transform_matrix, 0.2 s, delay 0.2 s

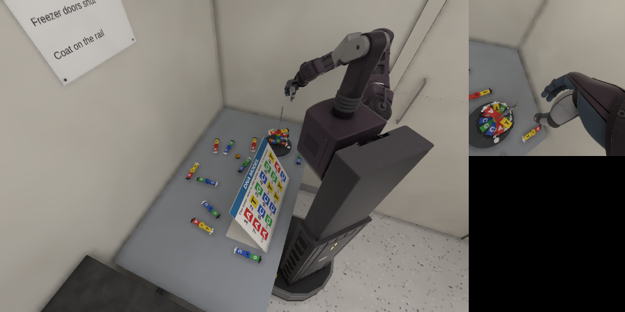R 459 -119 1112, 0 0 -100, 99 -14 0, 31, tips 13 18 105, 20 61 105, 6 61 105, -8 34 56, -19 34 49. Base. Camera -308 466 1752, 62 -22 -76, -38 -92 -5
matrix: 0.135 0.991 0.005 0.459 0.991 -0.135 0.002 -0.119 0.002 0.004 -1.000 1.112; gripper: 0.031; thumb: 0.013 0.018 0.105; index: 0.020 0.061 0.105; middle: 0.006 0.061 0.105; ring: -0.008 0.034 0.056; little: -0.019 0.034 0.049
base: 0.000 0.000 0.000

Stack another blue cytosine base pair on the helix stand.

matrix: 0.079 0.997 0.002 0.474 0.997 -0.079 0.000 -0.044 0.000 0.002 -1.000 1.133; gripper: 0.030; little: -0.018 0.034 0.049
